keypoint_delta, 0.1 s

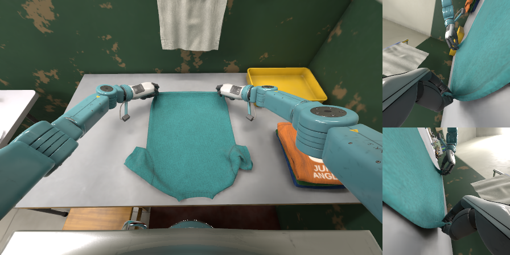R 146 566 560, -13 81 58, -89 -35 29, 0, tips 9 44 121, 17 52 124, 4 57 125. L -171 554 554, 16 81 56, -85 40 -34, 0, tips 15 -43 122, 20 -56 126, 4 -53 123. Base. Head 0 56. Camera 595, 0 83 56, 100 0 0

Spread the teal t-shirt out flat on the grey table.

R500500500511504497492496504t506485502i502513501m501510500 L500500500499500500499500500t502480490i500519492m500505497 B500500500 E500500
